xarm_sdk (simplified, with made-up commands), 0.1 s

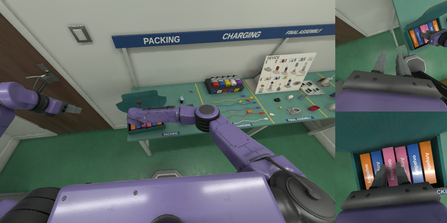R 511 142 75, 46 2 -89, 12 -99 4, 29. L 447 417 303, 39 -18 -91, -42 -91 0, 30. Base. Camera 120 -4 742, 54 -3 -84, -6 -100 0
right.set_servo_cartesian([510.8, 142.2, 75.4, 177.5, -27.4, 8.0])
right.set_gripper_position(264)
left.set_servo_cartesian([446.8, 417.3, 302.8, -179.7, -25.1, -25.0])
left.set_gripper_position(270)
base.move(0.0, 0.0, 0.0)

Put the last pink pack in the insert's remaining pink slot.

right.set_servo_cartesian([510.8, 142.7, 72.1, 177.5, -27.4, 8.0])
right.set_gripper_position(230)
left.set_servo_cartesian([446.7, 417.4, 302.8, -179.7, -25.1, -25.1])
